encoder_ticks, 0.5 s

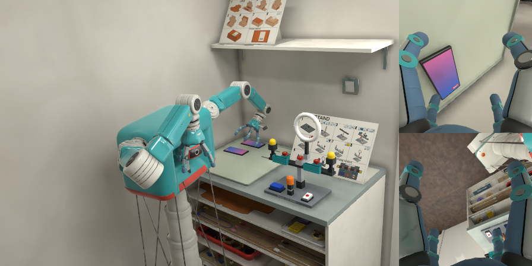R joints 87 62 -37 128 123 -112 4, 285 -209 387, 0 0 -100, 0 100 0, 126, tips 0 -73 123, 72 0 123, 0 72 123, -72 0 123. L joints 42 100 -128 54 -17 89 -142, 26 691 99, -32 -61 -73, 49 -76 42, 120, tips 0 66 123, 66 0 123, 0 -67 123, -66 0 123. Torso joints 501. Base. Camera 1040 -1264 961, -53 78 -34, 84 53 -11
3042,2753,1624,3501,3450,772,2094,126,0,-73,123,72,0,123,0,72,123,-72,0,123,2527,3185,594,2668,1855,3060,427,120,0,66,123,66,0,123,0,-67,123,-66,0,123,501,0,0,2048

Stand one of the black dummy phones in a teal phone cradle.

3042,2752,1624,3501,3450,771,2094,126,0,-73,123,72,0,123,0,72,123,-72,0,123,2262,3182,708,2588,2134,2810,295,121,0,66,123,66,0,123,0,-67,123,-67,0,123,501,0,0,2048
